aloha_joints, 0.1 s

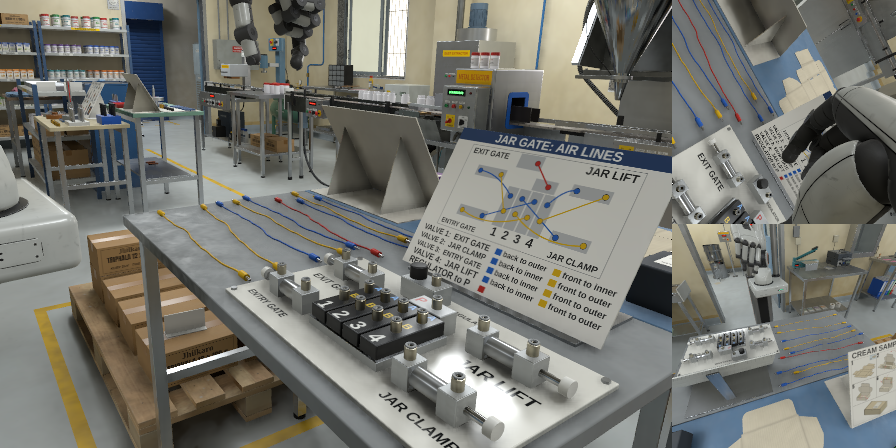R joints 26 -18 121 0 54 -67, 474 -162 397, -4 -26 -96, 97 24 -11, 52, tips 22 13 177, 22 110 173, 9 62 106, -14 57 94, -30 55 85. Torso joints 582. Base. Camera -2 -849 390, 63 72 -29, 76 -65 2
[0.454, -0.320, 2.111, 0.005, 0.940, -1.164, 0.38, 0.022, 0.013, 0.177, 0.022, 0.110, 0.173, 0.009, 0.062, 0.106, -0.014, 0.057, 0.094, -0.030, 0.055, 0.085, 0.582, 0.000, 0.000, 0.000]

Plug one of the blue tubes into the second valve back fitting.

[0.496, -0.327, 2.197, 0.027, 0.865, -1.315, 0.28, 0.022, 0.023, 0.173, 0.024, 0.099, 0.156, 0.009, 0.062, 0.105, -0.014, 0.057, 0.094, -0.030, 0.055, 0.085, 0.582, 0.000, 0.000, 0.000]
